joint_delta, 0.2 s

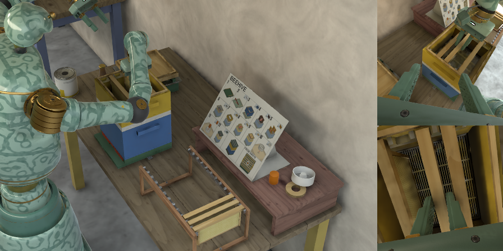R joints 78 4 -58 84 116 -135 28, 510 28 297, 0 16 -99, 100 0 0, 20. L joints 86 78 -55 118 135 -74 0, 476 250 458, 38 -66 -64, -87 -50 0, 62. Torso joints 271. Base. Camera -294 -1726 1664, 39 66 -64, 86 -51 0

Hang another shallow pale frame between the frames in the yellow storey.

R525510494506532496518500 L500500500500500500500500 B500500500
